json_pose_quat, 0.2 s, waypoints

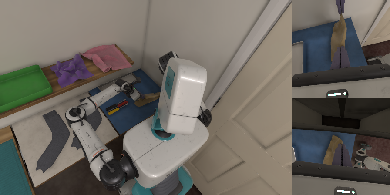R 410 -388 112, 3 -4 -100, -100 0 -3, 2. L 440 -196 110, -3 -64 -77, -100 5 -1, 2. Base. Camera -114 309 1020, 45 -44 -77, -58 -80 12
{"right": {"position": [0.410, -0.388, 0.112], "rotation": [0.005, 0.707, -0.707, 0.024], "gripper": 0.002}, "left": {"position": [0.440, -0.196, 0.110], "rotation": [0.243, 0.647, -0.683, 0.237], "gripper": 0.002}, "base": [0.000, 0.000, 0.000]}

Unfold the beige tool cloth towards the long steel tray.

{"right": {"position": [0.417, -0.390, 0.155], "rotation": [0.002, 0.719, -0.694, 0.033], "gripper": 0.004}, "left": {"position": [0.428, -0.194, 0.152], "rotation": [0.246, 0.669, -0.652, 0.257], "gripper": 0.000}}
